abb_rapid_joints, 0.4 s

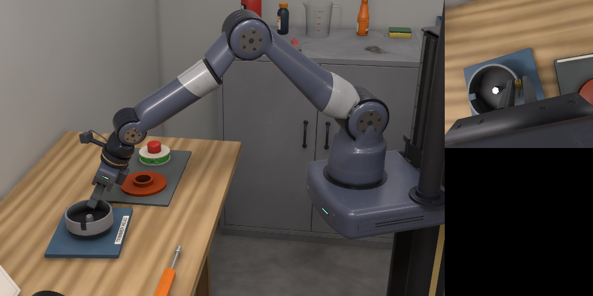R joints 2 57 63 -12 33 22, 725 -53 65, 45 -13 -88, -28 -96 0, 18. Torso joints 532. Base. Camera 731 1311 864, -21 -87 -45, -97 24 -2
MoveAbsJ [2.4,57.3,63.1,-12.0,33.0,22.4], vmax, fine, tool0;
g_MoveTo 18.3;
Set_torso [531.8];
Set_base [0.0,0.0,0.0];

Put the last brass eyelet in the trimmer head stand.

MoveAbsJ [2.6,56.0,63.0,-11.4,34.2,21.6], vmax, fine, tool0;
g_MoveTo 25.5;
Set_base [0.0,-0.2,0.0];
